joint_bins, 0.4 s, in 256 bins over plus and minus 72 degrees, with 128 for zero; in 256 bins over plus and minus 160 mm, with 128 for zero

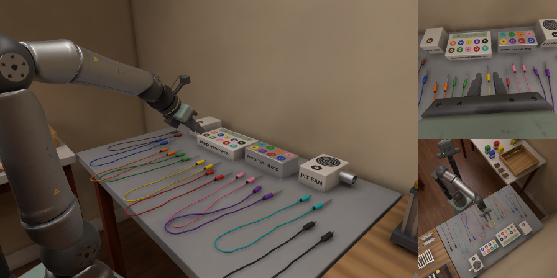R joints -2 -11 5 123 -28 29 -139, 500 5 161, 68 -17 -72, -24 -97 0, 26. Torso joints 369. Base. Camera -184 -533 469, 76 54 -37, 57 -82 -3

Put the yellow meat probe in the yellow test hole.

129 128 128 128 128 128 127 60 100 128 128 128
